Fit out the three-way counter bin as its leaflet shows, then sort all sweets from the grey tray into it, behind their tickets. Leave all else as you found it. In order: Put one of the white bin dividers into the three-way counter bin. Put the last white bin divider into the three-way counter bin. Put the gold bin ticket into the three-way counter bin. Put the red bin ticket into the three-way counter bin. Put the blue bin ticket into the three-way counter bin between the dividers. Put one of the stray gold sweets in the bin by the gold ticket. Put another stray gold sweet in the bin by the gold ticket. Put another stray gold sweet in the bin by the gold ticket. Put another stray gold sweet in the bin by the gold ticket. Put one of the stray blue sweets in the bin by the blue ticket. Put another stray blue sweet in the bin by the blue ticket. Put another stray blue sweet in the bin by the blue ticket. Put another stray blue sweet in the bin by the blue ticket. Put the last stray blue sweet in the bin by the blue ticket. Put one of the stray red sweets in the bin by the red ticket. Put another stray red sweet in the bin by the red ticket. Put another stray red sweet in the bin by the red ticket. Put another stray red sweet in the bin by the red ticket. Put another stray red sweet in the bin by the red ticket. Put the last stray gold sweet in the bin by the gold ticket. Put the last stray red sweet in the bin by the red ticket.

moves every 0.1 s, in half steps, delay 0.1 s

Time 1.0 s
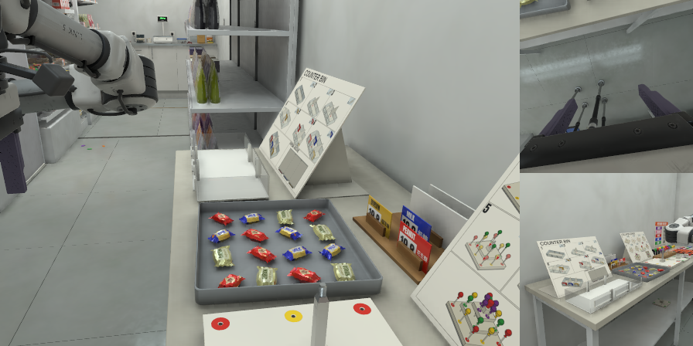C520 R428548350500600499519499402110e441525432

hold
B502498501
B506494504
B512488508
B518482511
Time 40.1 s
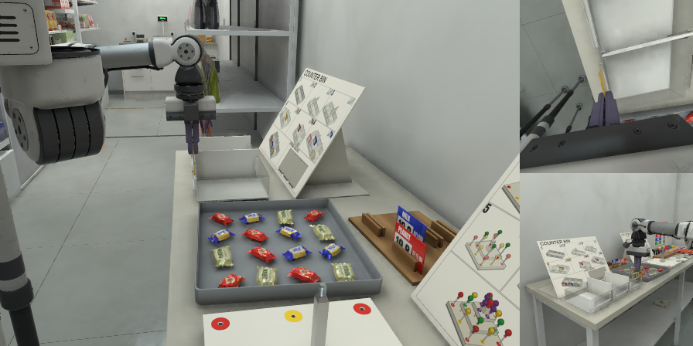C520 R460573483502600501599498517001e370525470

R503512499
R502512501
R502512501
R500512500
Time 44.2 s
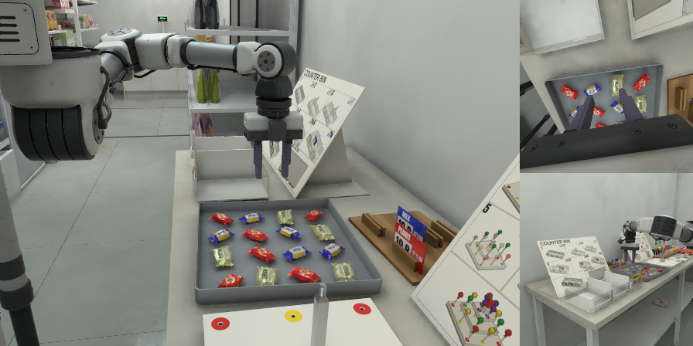C520 R510573445501600500598499519044e433515486

R589502434
R589502434498498499500
R589502434
R590500435
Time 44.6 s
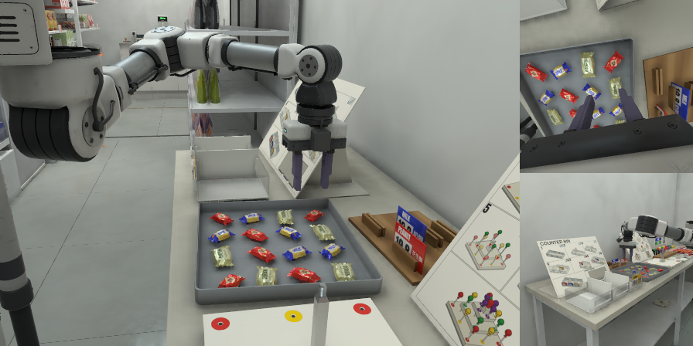C520 R529574431501600499598499521044e456514480

R590500435501498498500
R590502435
R589502434
R586502435
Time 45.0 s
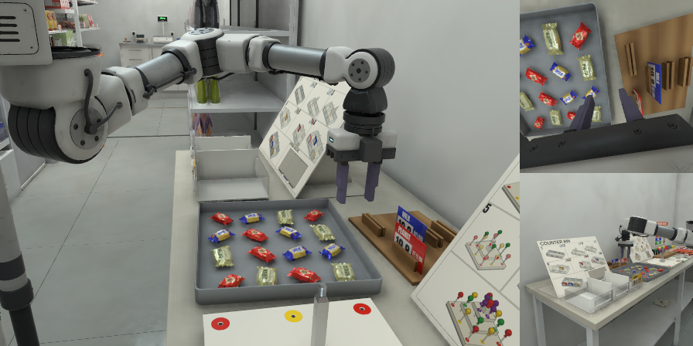C520 R548574417501600499598499522044e477515469

R582502440500498500500
R563508456
R541518472
R521516487
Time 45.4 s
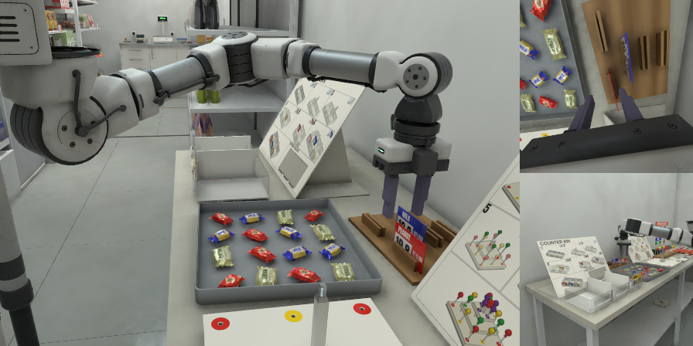C520 R562575406500600499597500523044e489517458

hold
hold
hold
R500518500501500498478
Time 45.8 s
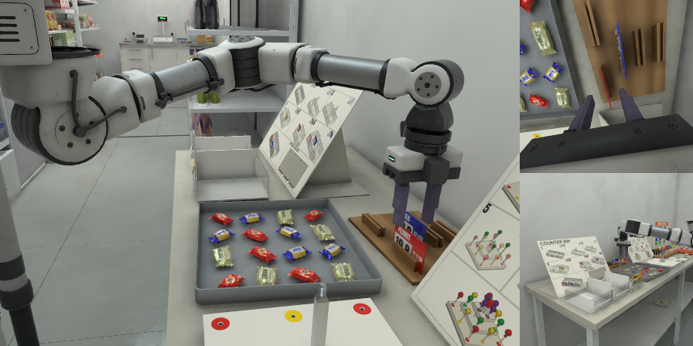C520 R564577405500600499597500523044e490517458

R500536500
R498544499
R500536500
R500524500
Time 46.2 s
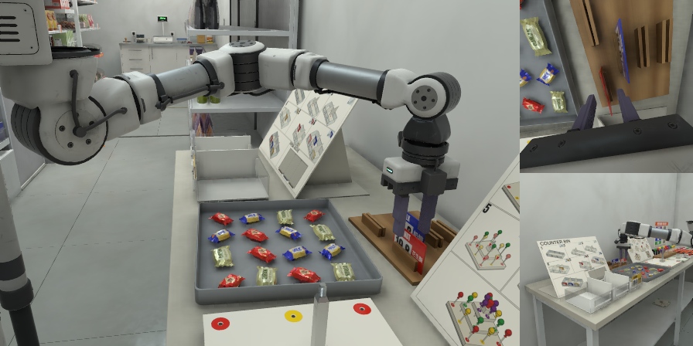C520 R564583405501600500597499523024e491521458

hold
hold
hold
hold
hold
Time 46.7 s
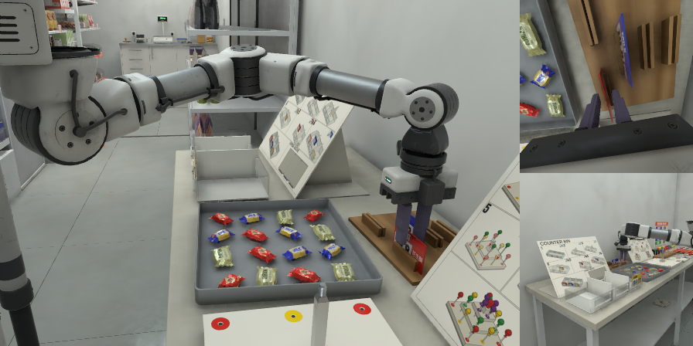C520 R564585405501600500597499523022e491521458

R500500500500500500478
hold
hold
hold
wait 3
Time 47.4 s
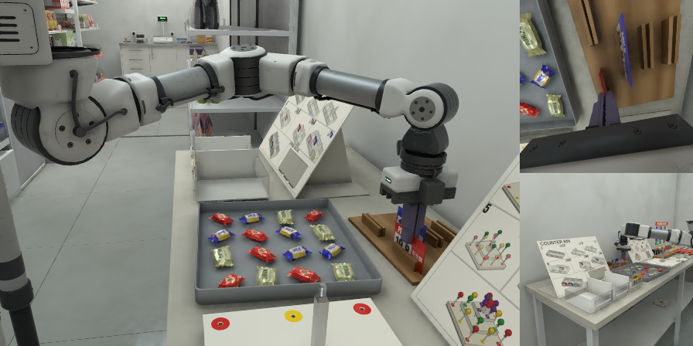C520 R564585405501600500597499523001e491521458

hold
R500478500
R497454501
R490430513
R476424529
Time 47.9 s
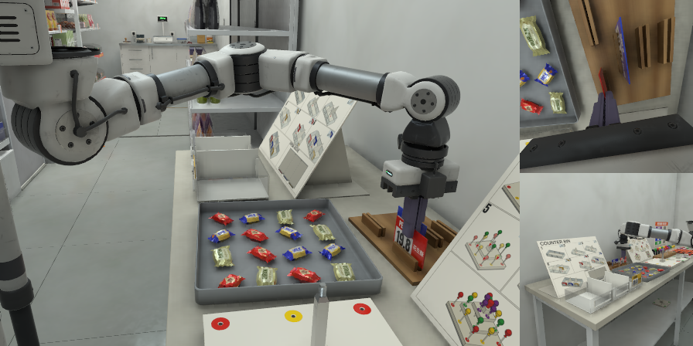C520 R564579405501600500597499523001e489517459

R458436554
R441460572
R433480582
R429490584
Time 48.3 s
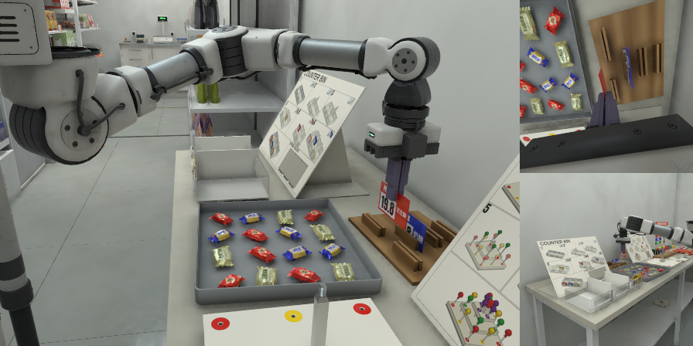C520 R554568417502600500597498523001e476512469

R429492584500502500500
R429492584
R429494584
R429494584
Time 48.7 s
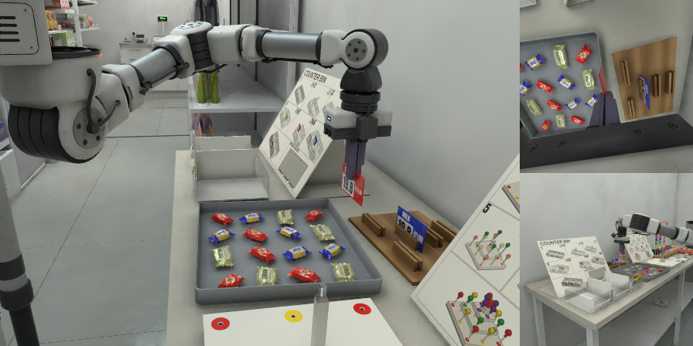C520 R540566435502600500598498522001e457511479

R431494585499502502500
R431492585
R431492585
R429492584
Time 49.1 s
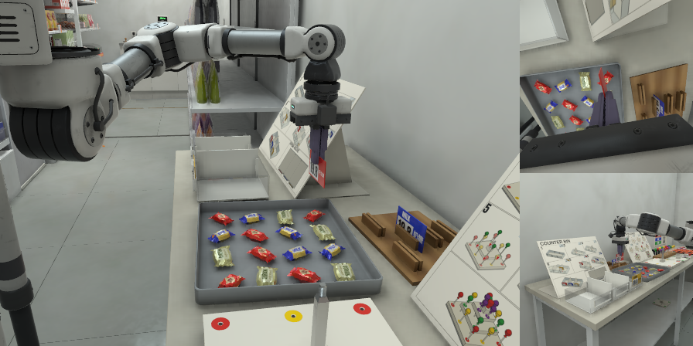C520 R525565453502600500598498521001e437512485

R429494584
R431494585501502503500
R432492583
R431492585
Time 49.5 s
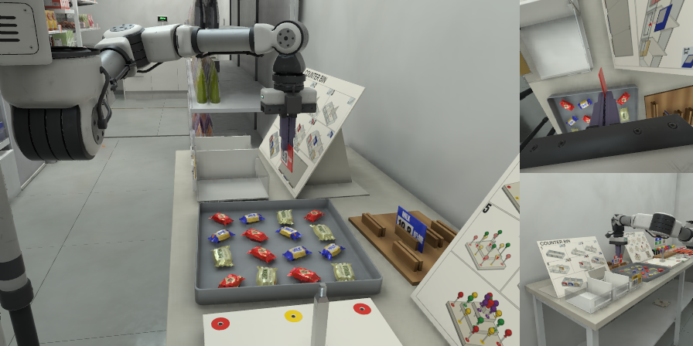C520 R511563471501600500598499520001e419514486

R429492584500500500500
R429494584
R431494585500502500500
R431492585
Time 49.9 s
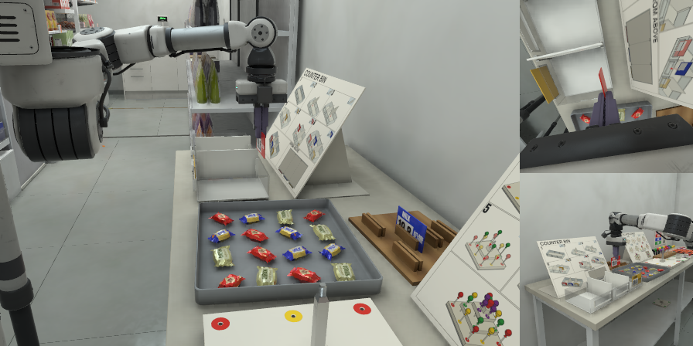C520 R496562489502600500598498519001e404516484

R431492585
R431494585
R431494585
R431492585502502501500
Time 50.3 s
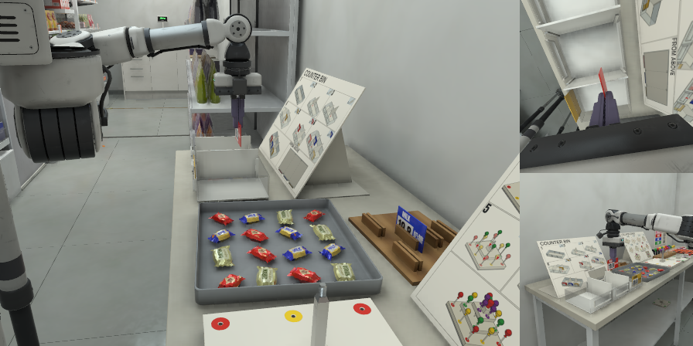C520 R482560507502600500598498519001e394518482

R429492584
R429492584
R431494585500500500500
R431494585
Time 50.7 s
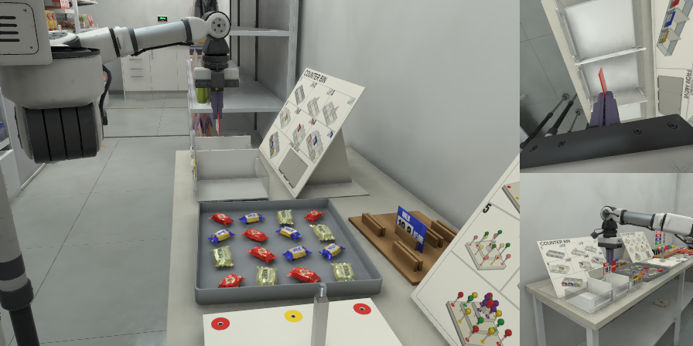C520 R467558525502600500598498518001e390518480

R429496584502502501500
R433504582
R442528570
R456552555
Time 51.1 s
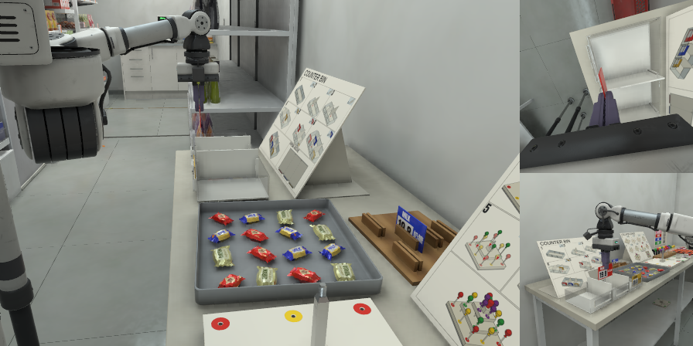C520 R453559542502600500599498517001e389520480

R475558532
R492550514
R499528502
R500510500500500500500
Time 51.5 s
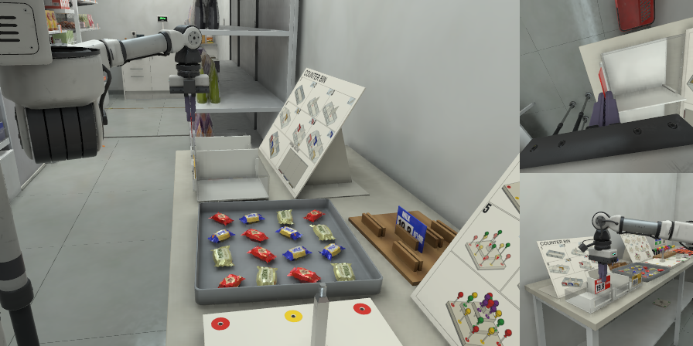C520 R449570548502600500599498517001e388525481

hold
hold
hold
R501504498
R501508498
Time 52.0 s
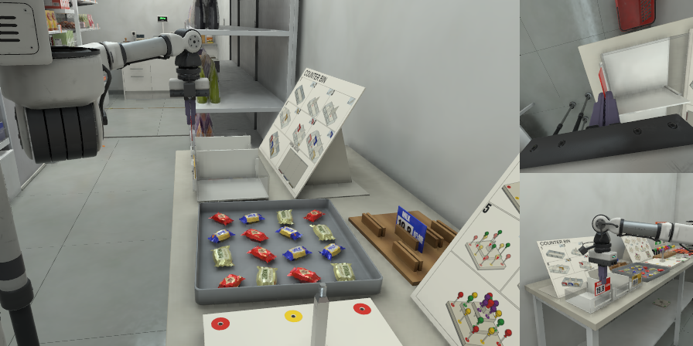C520 R449570548502600500599498517001e388525481

R501512498
R500512500
R500512500
R502510501
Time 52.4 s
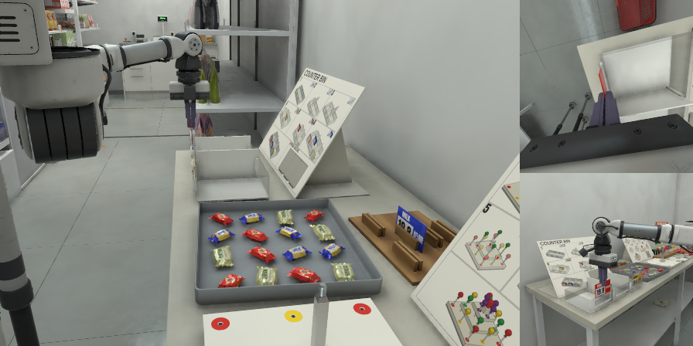C520 R449573548502600500599498517001e388526481

R503510499
R503512499
R500512500
R500512500
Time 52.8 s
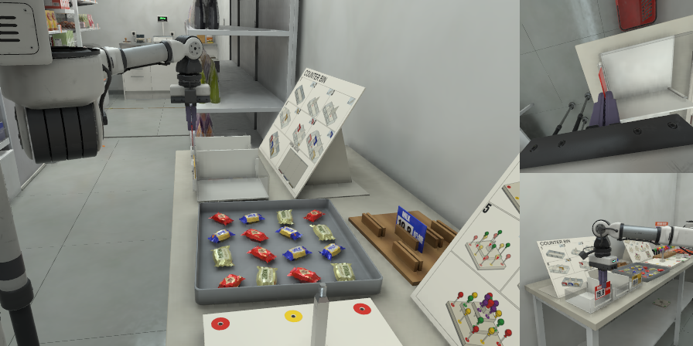C520 R449575548502600500599498517001e388527481

R500512500
R500514500
R500512500
R500512500
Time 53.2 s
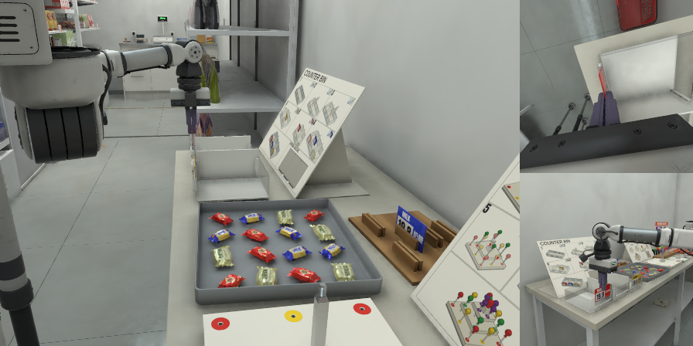C520 R449577548502600500599498517001e388529481

R500512500
R500512500
R503512499
R503510499
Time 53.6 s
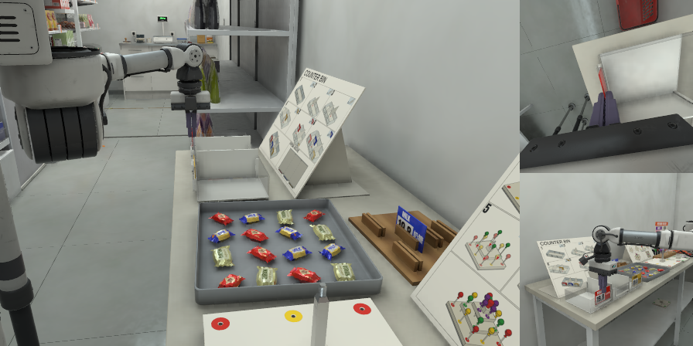C520 R449580548502600500599498517001e388530481

R500506500
R500504500
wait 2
R500502500500500500540
R500502500500500500540
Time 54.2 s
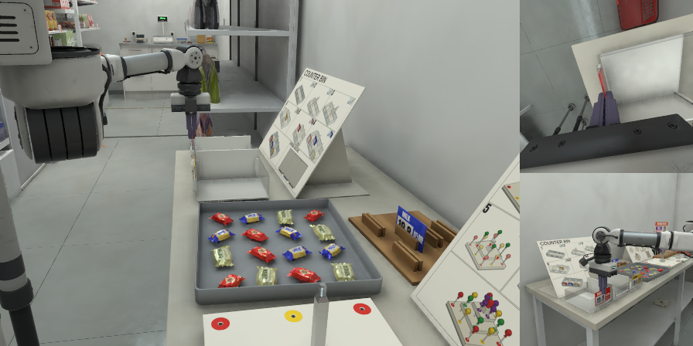C520 R449581548502600501599498517001e388530481

R500502500500500500540
R500502500500500500535
hold
hold
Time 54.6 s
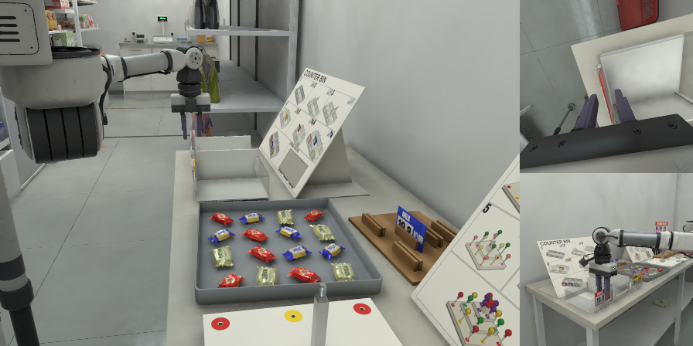C520 R449581548501600501599498517041e387530481

hold
hold
R503488497
R507468494
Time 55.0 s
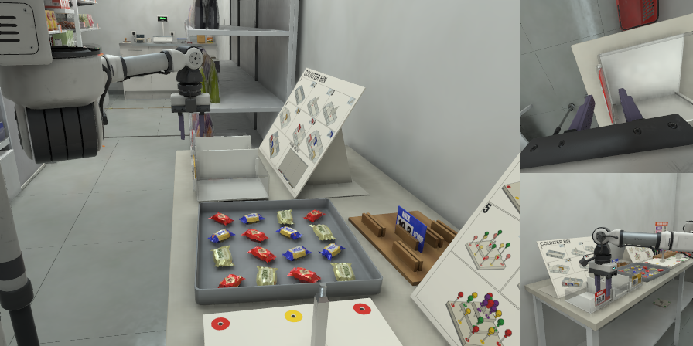C520 R449580548501600501599498517044e387530481

R521458479
R541464453
R558476430
R567490418e500500500
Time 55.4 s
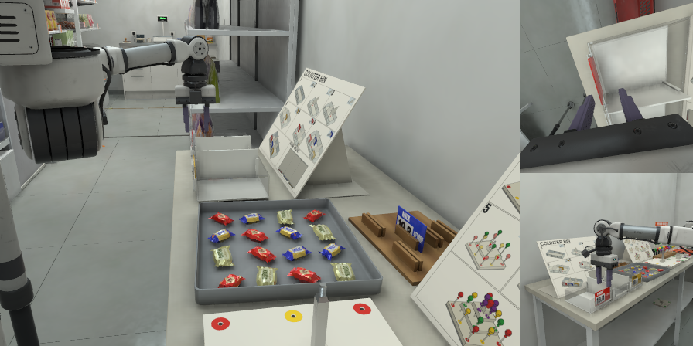C520 R457573539501600501599499517044e387526480

R571498416
R573502416498498499500
R573500415
R573500415
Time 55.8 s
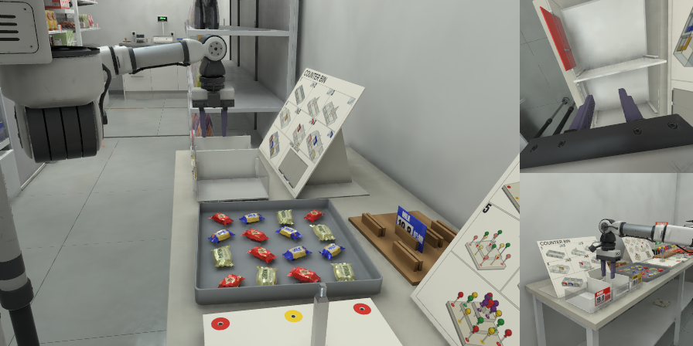C520 R472573521501600501598499518044e390526482

R573500415500498500500
R573500415
R571500416
R571498416
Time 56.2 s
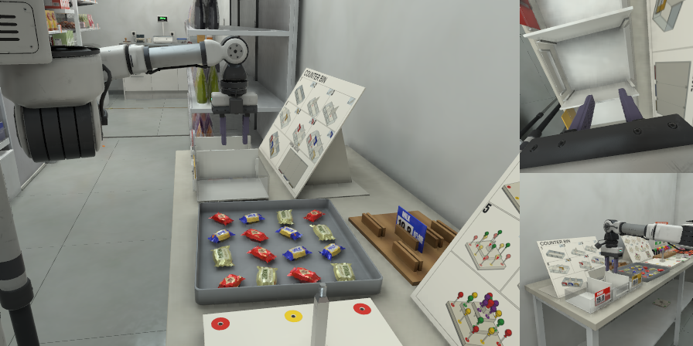C520 R487573503501600501598499518044e398524484

R571498416498498499500
R573500415
R573500415
R573500416
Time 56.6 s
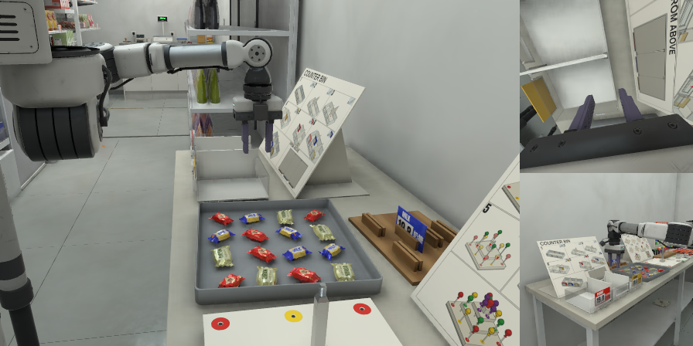C520 R502573485501600500598499519044e411523487

R573500416
R573500416500498500500
R574500417
R576500418
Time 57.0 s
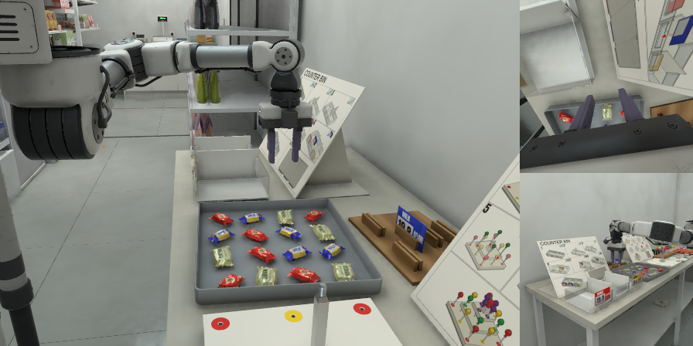C520 R517573467501600501598499520044e428521488

R577500421
R581500422
R582500425500498500500
R585500428
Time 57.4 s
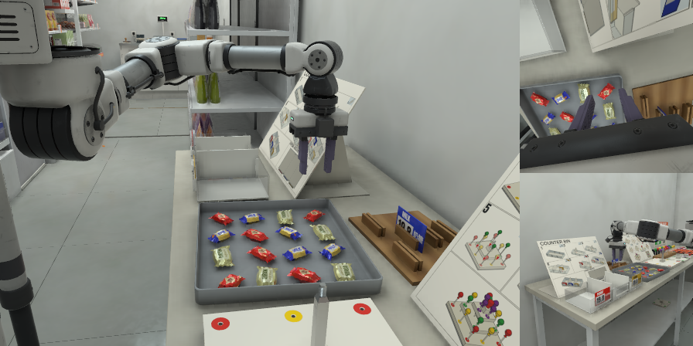C520 R533573451501600500598499521044e449519484

R587500429
R588500432
R589500433499498497500
R590500435
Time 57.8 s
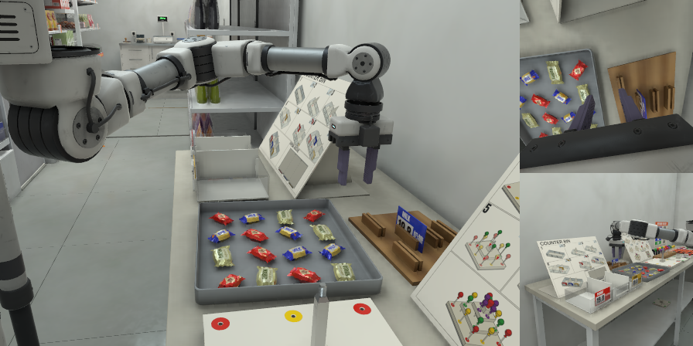C520 R552572436501600500598500522044e470519475

R588500436
R584502439
R568512451
R542526470
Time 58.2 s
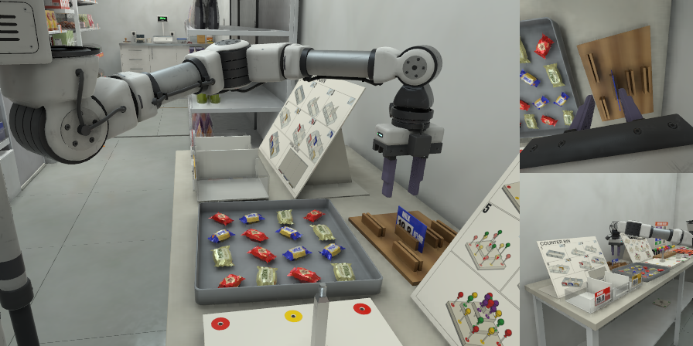C520 R568573423501600499598500522044e486520462

R519528487501498498500
R506516496
hold
hold
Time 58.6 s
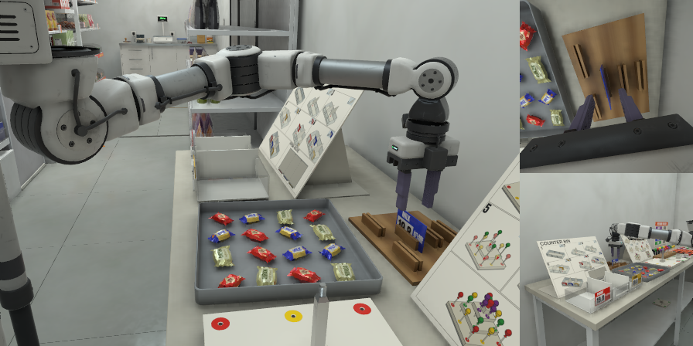C520 R571577422501600500597499523044e489522461

R499518502500502500478
R499534502499502502500
R499542502
R502536501
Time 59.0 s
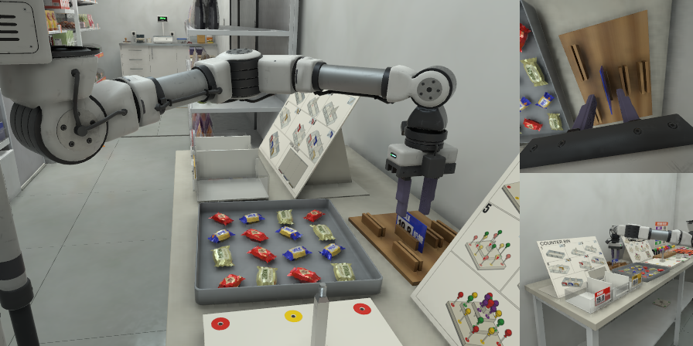C520 R571583422500600499597500522023e489524461

R500522500
hold
R500500500
hold
R500500500500500500478
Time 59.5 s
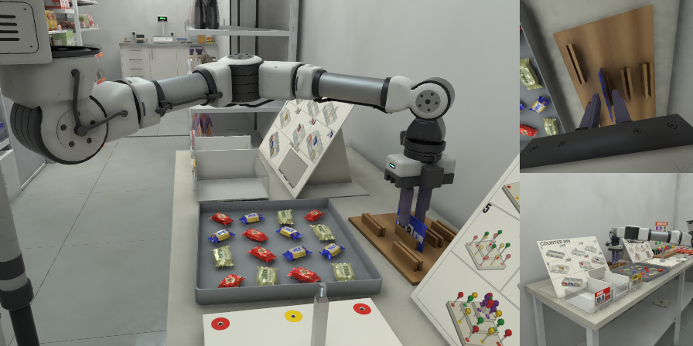C520 R571586422501600500597500522022e489526461

hold
hold
hold
hold
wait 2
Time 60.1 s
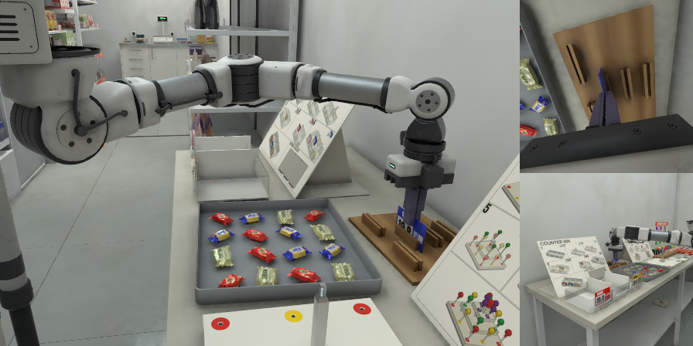C520 R571585422501600500597500522001e489526461

hold
R500478500
R497456501
R487432510e485474509
R472424523
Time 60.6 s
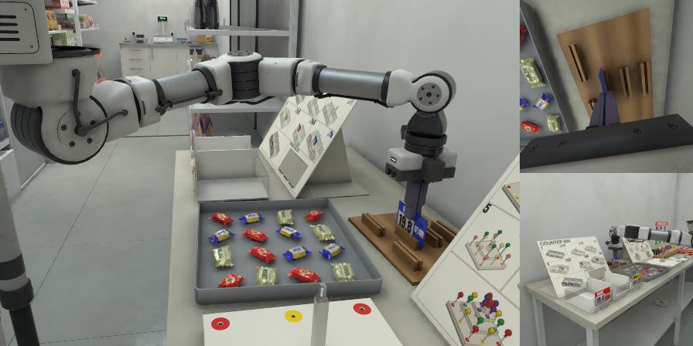C520 R570580422501600500597499522001e488522462

R449436541
R429460556
R416482565
R415492567500502500500
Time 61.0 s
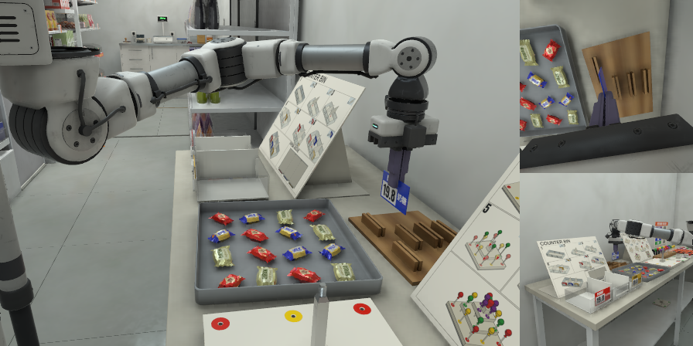C520 R559568431501600500597499522001e474517472

R415494567
R413494566
R412494568
R412494568499502502500
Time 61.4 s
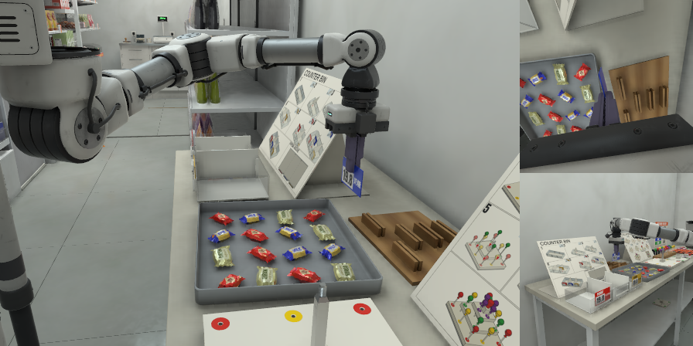C520 R541567445502600500598498521001e455517482

R413494566
R415494567
R415494567
R413494566500502500500
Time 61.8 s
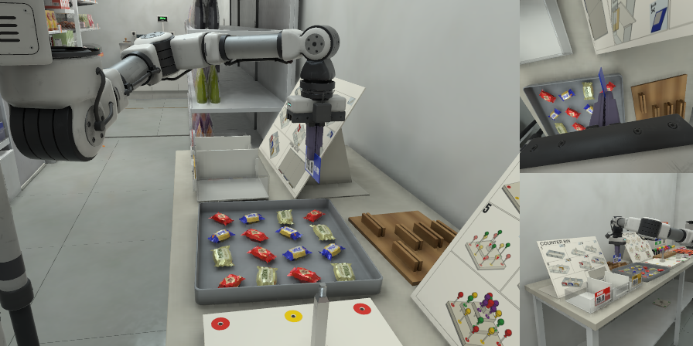C520 R523565460502600500598499521001e434517487

R413494566
R415494567
R415494567
R415494567499502502500
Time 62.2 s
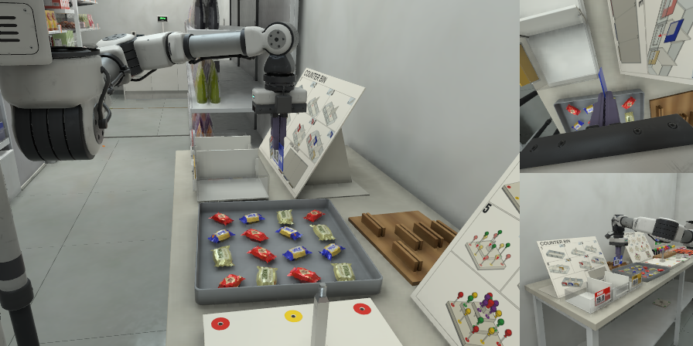C520 R505564474502600500598498519001e413519487

R413494566
R413494566e416494478
R415494567e418484472
R415492567e424488470
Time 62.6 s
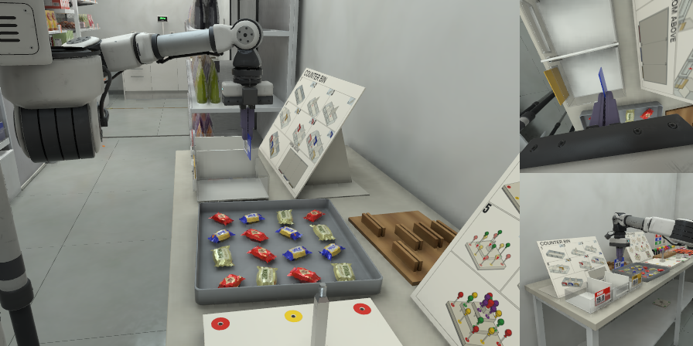C520 R487563488502600500598499519001e395519482

R415494567500502500500e432500472
R415494567
R415494567
R416496565
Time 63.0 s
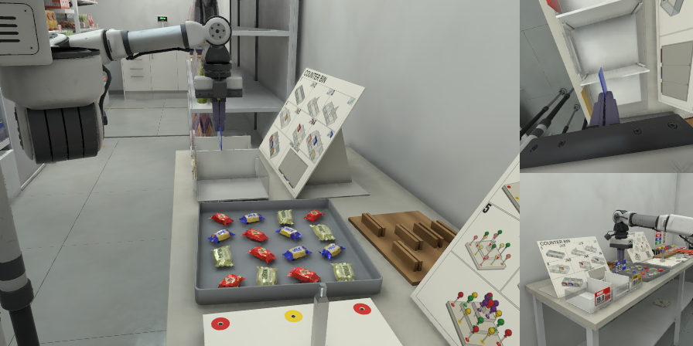C520 R470561502502600500598498518001e382520477

R423512560502502501500
R436532550
R459544532
R483542514
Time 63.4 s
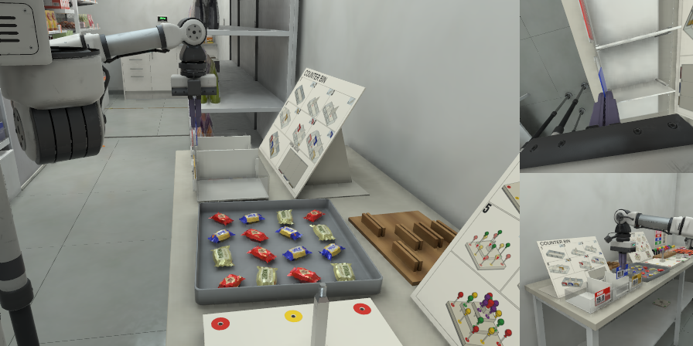C520 R455565514502600500599498517001e375524473

R497526503500500500500
R500510500
hold
hold
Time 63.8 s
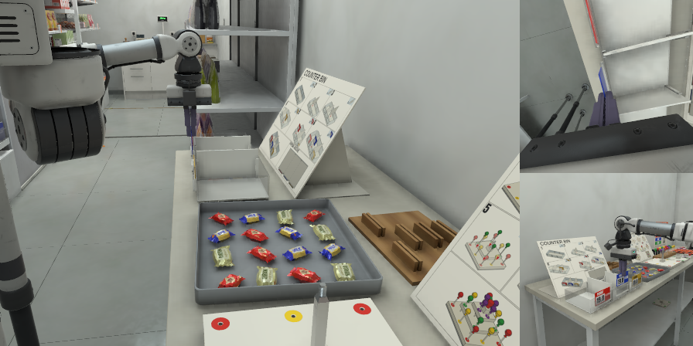C520 R454570515502600500599498517001e374526473

R500502500
R502506501501500503500
R502510501
R503512499
R500512500
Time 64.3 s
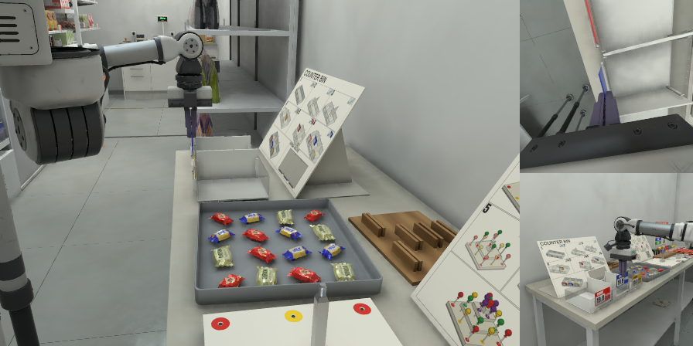C520 R454571515501600501599499517001e374526473

R500512500
R502512501
R502512501
R502512501
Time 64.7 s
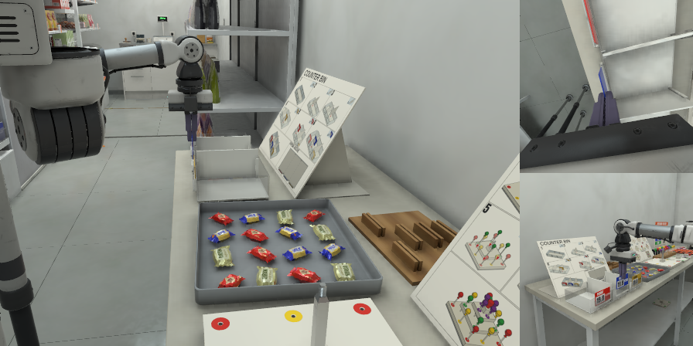C520 R454574515501600501599499517001e374527473

R500512500
R501510498
R500510500
R500512500
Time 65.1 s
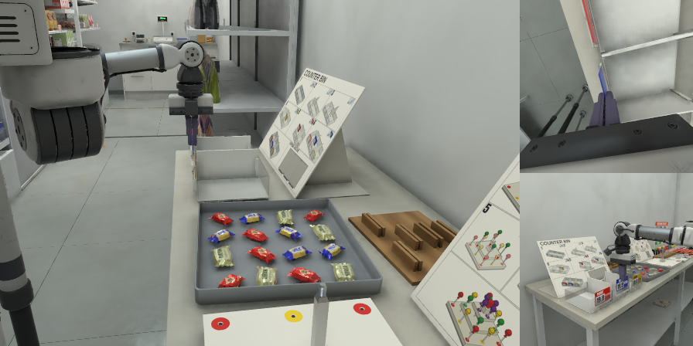C520 R454576515501600501599499517001e374528473

R500512500
R500512500
R500512500
R500512500
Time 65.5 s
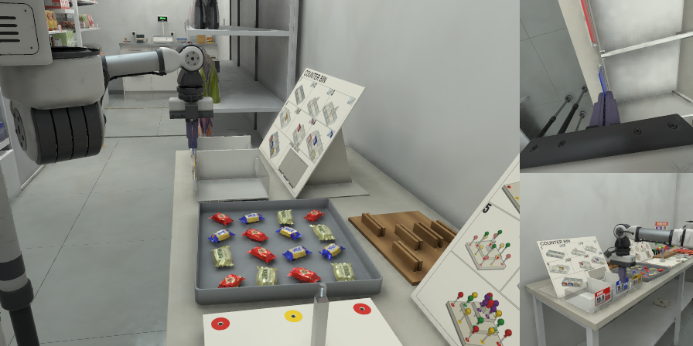C520 R454579515501600501599499517001e374530473

R500512500
R500508500
R500504500
R500500500
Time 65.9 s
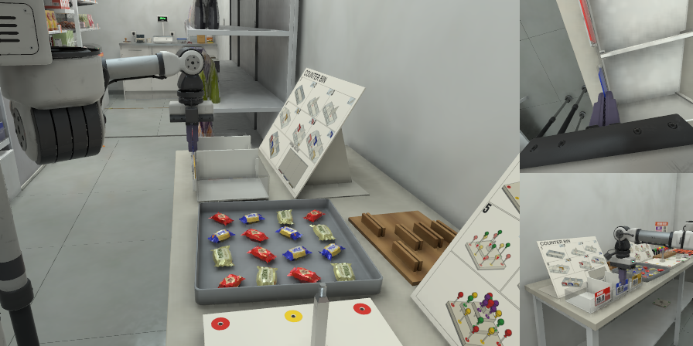C520 R454581515501600501599499517001e374530473

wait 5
R500500500500500500540
R500500500500500500540
R500500500500500500540
R500500500500500500540
R500500500500500500532
